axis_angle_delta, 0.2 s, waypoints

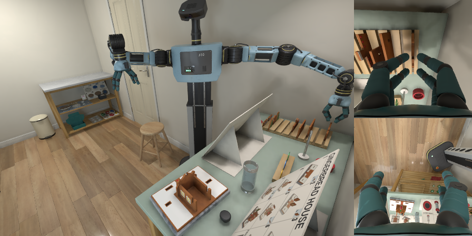R 383 -359 363, 0 0 -100, -86 50 0, 112, tips 19 -66 131, 19 66 131, -19 66 131, -19 -66 131. L 284 736 127, 0 0 -100, 56 83 0, 14, tips 19 15 131, 19 -15 131, -19 -15 131, -19 16 131. Base. Camera 1229 119 606, -87 -21 -45, -20 98 -8

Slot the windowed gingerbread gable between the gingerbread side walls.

right position: 0.0 0.0 0.0; rotation: 0.63 0.77 -0.01 0.1; thumb: 0.0 0.0 0.0; index: 0.0 0.0 0.0
left position: -0.2 0.1 -0.9; rotation: -0.10 0.12 0.99 0.3; index: 0.0 0.0 0.0; middle: 0.0 0.0 0.0; ring: 0.0 0.0 0.0
base: 0.0 0.0 0.0
